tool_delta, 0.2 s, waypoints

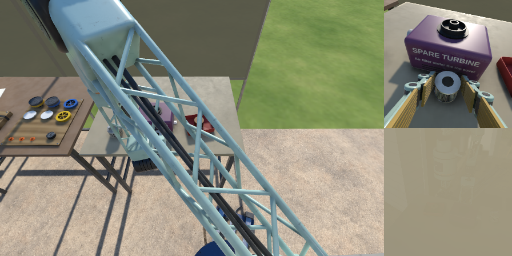R -192 786 552, -9 64 76, 99 -1 12, 60. Base. Camera 832, 0 79 61, 100 0 0

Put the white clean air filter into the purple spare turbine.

R500500500500500500491 B500500500
